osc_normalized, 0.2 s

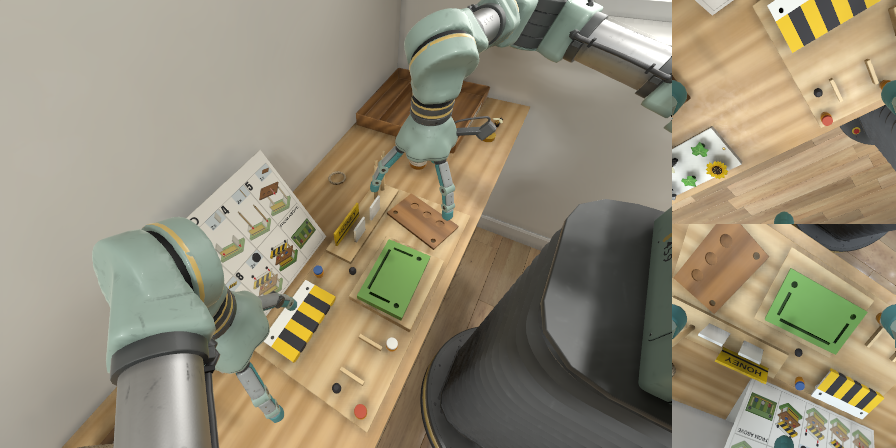R 450 -49 295, 0 0 -100, -1 100 0, 142, tips 0 -81 147, 70 41 147, -70 41 147. L 519 342 289, 0 0 -100, 1 -100 0, 142, tips 0 81 147, 70 -41 147, -70 -41 147. Base. Camera 328 350 728, 39 -46 -80, -84 -54 -10

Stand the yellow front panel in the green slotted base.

[0.113, -0.004, -0.105, -0.001, 0.000, 0.265, -0.74, 0.000, 0.056, 0.000, -0.044, -0.031, 0.000, 0.044, -0.031, 0.000, -0.029, -0.037, 0.003, -0.001, 0.001, 0.265, -0.75, 0.000, -0.056, 0.000, -0.044, 0.025, 0.000, 0.044, 0.025, 0.000, 0.000, 0.000, 0.000]
